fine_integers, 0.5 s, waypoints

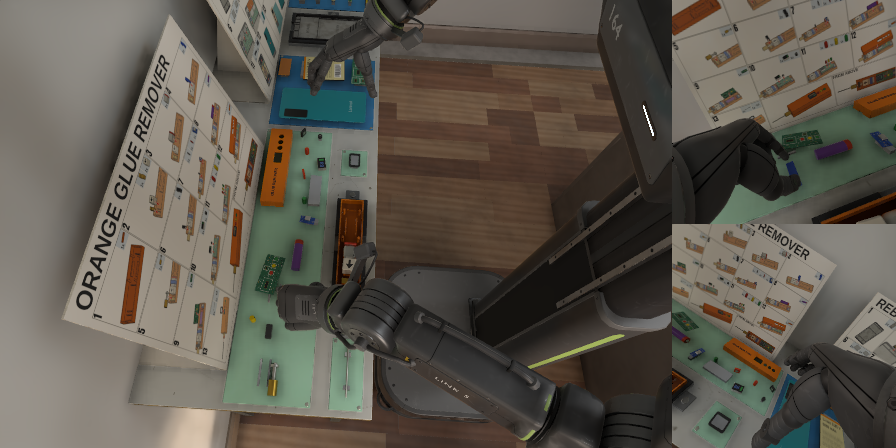R 376 -227 144, 0 21 -98, 100 0 0, 81, tips 13 -10 103, 18 89 104, 3 90 105, -11 90 102, -24 88 86. L 422 90 31, 5 -42 -91, -99 -11 -1, 12, tips 13 -23 104, 13 -58 106, 5 -36 62, -9 -34 55, -18 -33 50. Base. Camera 369 298 687, 1 -45 -89, -100 -6 2
37647,-22712,14377,-21154,-21055,-2237,8060,1262,-1047,10326,1773,8907,10424,331,8968,10525,-1055,9002,10214,-2368,8792,8571,42231,8980,3148,20989,-18825,4695,1175,1281,-2260,10411,1256,-5778,10567,506,-3613,6200,-865,-3410,5519,-1835,-3309,4991,0,0,0

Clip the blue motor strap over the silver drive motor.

37645,-22713,14375,-21158,-21066,-2260,8060,1252,-1034,10329,1776,8898,10428,330,8961,10528,-1056,8989,10218,-2367,8783,8577,42241,8981,2752,21004,-18811,4671,984,1295,-2422,10411,1306,-5427,10567,472,-3643,6212,-870,-3423,5459,-1785,-3316,4926,2,5,1
